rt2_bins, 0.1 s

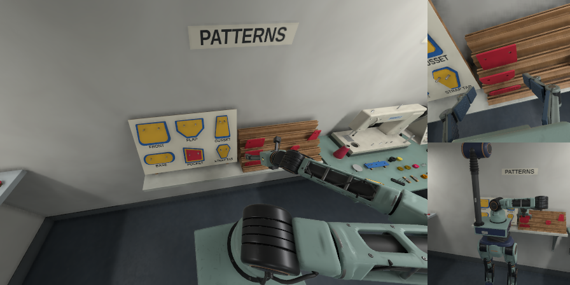R 425 -205 145, 69 0 -73, 0 -100 0, 120. Base. Head -10 48. Camera -2 121 772, 66 -12 -74, -18 -98 0

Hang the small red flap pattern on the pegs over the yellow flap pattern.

0 130 128 125 128 128 128 34 128 128 128 128 128
